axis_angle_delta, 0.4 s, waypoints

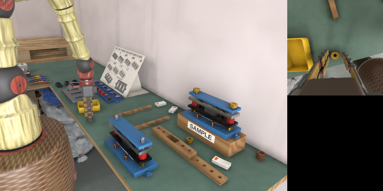R 283 354 31, 0 0 -100, 3 -100 0, 49. Base. Camera 248 -696 570, 28 88 -38, 96 -29 2

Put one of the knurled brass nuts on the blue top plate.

position: -0.1 0.0 -0.4; rotation: 0.78 -0.61 0.15 0.2; gripper: 2.0
base: 0.0 0.0 0.0
